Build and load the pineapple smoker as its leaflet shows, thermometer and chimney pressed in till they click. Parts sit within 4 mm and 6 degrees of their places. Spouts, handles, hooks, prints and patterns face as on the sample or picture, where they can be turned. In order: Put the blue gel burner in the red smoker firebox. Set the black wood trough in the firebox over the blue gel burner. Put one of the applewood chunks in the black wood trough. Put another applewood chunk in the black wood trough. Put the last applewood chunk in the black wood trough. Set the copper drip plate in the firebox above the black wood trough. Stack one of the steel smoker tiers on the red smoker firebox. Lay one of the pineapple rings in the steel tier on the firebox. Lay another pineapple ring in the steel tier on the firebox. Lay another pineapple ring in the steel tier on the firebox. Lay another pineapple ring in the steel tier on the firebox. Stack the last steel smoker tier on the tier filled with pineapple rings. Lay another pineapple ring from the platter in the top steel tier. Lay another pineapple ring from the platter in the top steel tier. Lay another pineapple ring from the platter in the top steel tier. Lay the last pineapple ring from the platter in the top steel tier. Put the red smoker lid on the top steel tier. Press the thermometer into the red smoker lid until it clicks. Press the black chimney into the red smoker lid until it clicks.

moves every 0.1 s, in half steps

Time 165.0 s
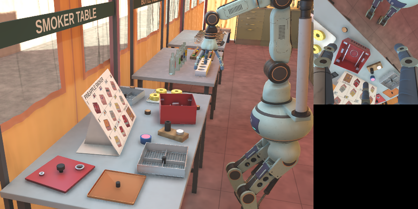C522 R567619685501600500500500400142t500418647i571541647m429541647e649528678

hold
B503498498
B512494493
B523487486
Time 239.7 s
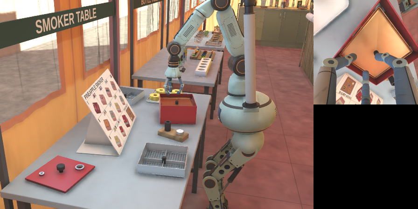C522 R519662702502600496522496403051t500467647i529517647m471517646e579536709

R404494587502512501500
R403500589502514501500
R403502589504516502500
R402508590504516502500
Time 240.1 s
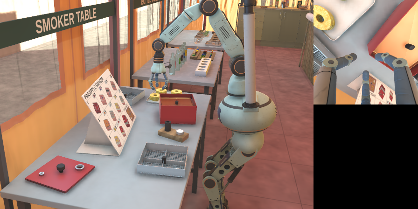C522 R499662721501600497511497401051t500467647i529517647m471517646e567543715

R403514589504516502500
R407526586504516502500
R408538584504516502500
R409544582502516501500
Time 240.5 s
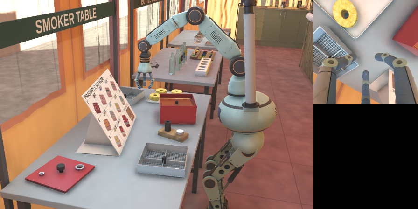C522 R478668740501600498500498400051t500467647i529517647m471517646e551556723

R409544582504516502500
R411544581503514504500
R415542579503512504500
R424538570501510503500
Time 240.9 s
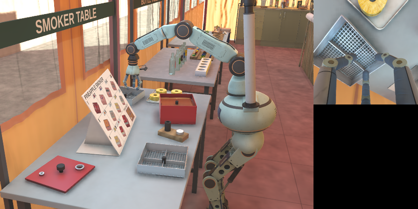C522 R460677758501600499490499401051t500467647i529517647m471517646e537578733

R434532557501508503500
R448526543
R462520533502502501500
R480510517502502501500
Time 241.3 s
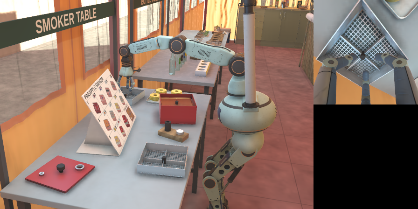C522 R450682766501600499487499401051t500467647i529517647m471517646e531601738

R493504505
hold
hold
hold
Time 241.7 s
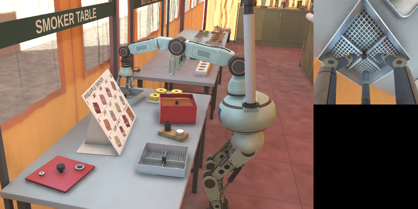C522 R450682767500600500486500401051t500467647i529517647m471517646e530603739

hold
R494520504501500503500t500506500i496497500m504497500
R492540507503500504500
R493546505t500506500i496497500
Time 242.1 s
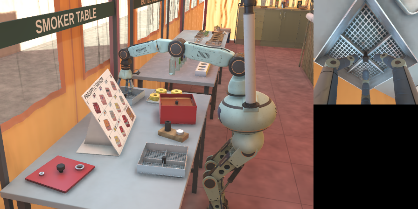C522 R449687768499600501486500401043t500472647i526515647m474515646e530606739

R496538503t500506500i495498500m504498500
R500524500t500506500i495498500m504498500
R500510500t500506500i495498500m504498500
R500502500t500506500i495497500m504498500
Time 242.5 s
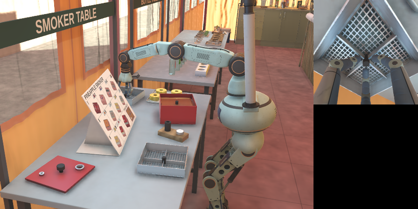C522 R448692768499600501486501401031t500479647i521512647m478513646e529609739

Rt500506500i496497500m504498500
Rt500506500i496497500m504498500
Rt500506500i495497500m504498500
Rt500506499i495497500m504497500
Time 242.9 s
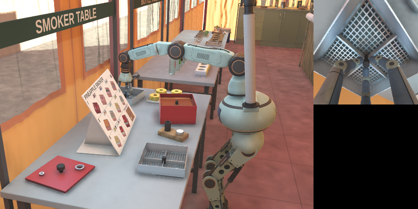C522 R448692768499600501486501401019t500486647i515509647m483510647e529609739

Rt500502499i495497500m504497500
Ri495497500m504497500
Ri500500499m504498500
Rt500502499i497499499m502500499
Rt500509496i490495494m509495495
Rt500514493i482490490m515492491
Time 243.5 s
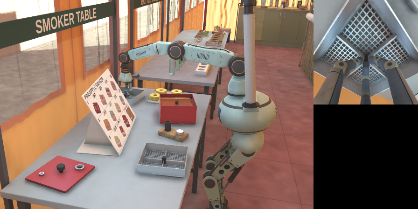C522 R448692768499600501486500401013t500487647i513507647m486508646e529609739

R500492500i483491490
R498480499i484491491m514492492
R501460498500504500500t500513493i484490490m515491491
R507440495500510500500t500514492i482489488m517490489
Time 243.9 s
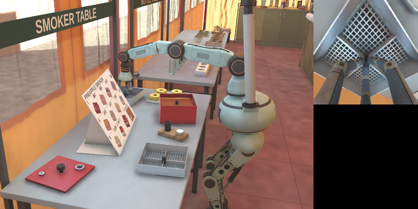C522 R448689768499600501485500401012t500488646i512507647m487508646e529607739

R523428485500522500500t500516491i479488486m519489487
R538428472500532500500t500517491m520488487
R548440466498538499500
R550454466498540499500
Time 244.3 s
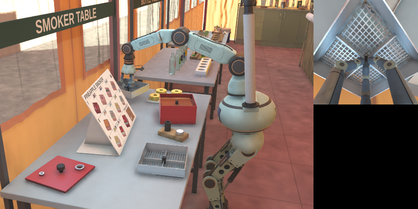C522 R455675762499600501464500407011t500488646i512507646m487508646e535586735

R546462469498540499500
R544462468498540499500
R544462468498540499500
R547460467498540499500
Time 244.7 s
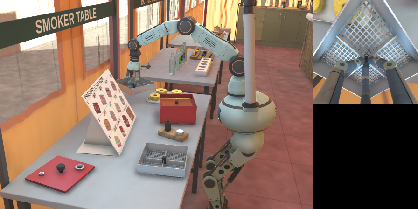C522 R465668756499600500438500422011t500488646i512507646m487508646e542570731

R547460467498540499500
R548458466499538497500
R551458465499538497500
R552460463500534500500
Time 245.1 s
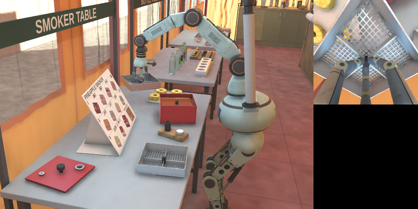C522 R476660748500600500418500443011t500488646i512507646m487508646e551558727

R547468467500524500500
R537480474499512497500
R520490485499506497500
hold
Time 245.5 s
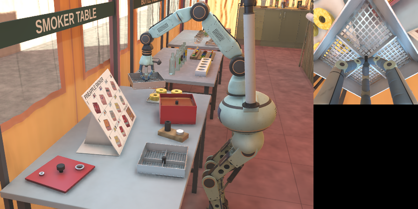C522 R484656743500600500411500454011t500488646i512507646m487508646e557551724

hold
B499501500
B495505500
B486512500
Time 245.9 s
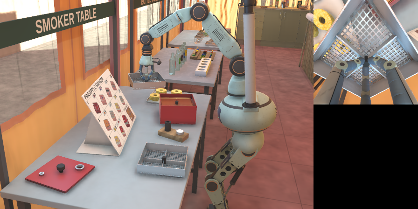C522 R484657742501600500411501454011t500488646i512507646m487508646e557551723

B476519500
B468526500
B463530500
B462531501
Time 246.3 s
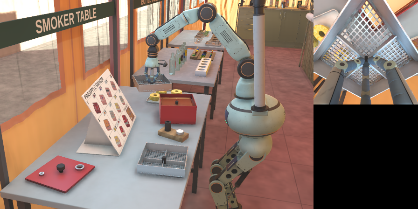C522 R494656729501600500411501454011t500488646i512507646m487508646e567551710

B464530501
B470525500
B478519500
R497496505 B487511500
